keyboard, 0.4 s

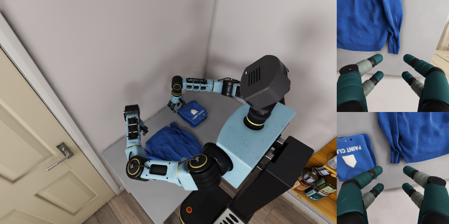R 40 934 828, 0 100 0, -85 0 -53, 35, tips 19 -26 131, 19 26 131, -19 26 131, -19 -26 131. L -193 926 607, 0 100 0, -66 0 -75, 35, tips 19 26 131, 19 -25 131, -19 -26 131, -19 26 131. Base. Camera 1146, -1 76 65, 100 2 0

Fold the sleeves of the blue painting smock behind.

R> f36 x1 L> a1 f36
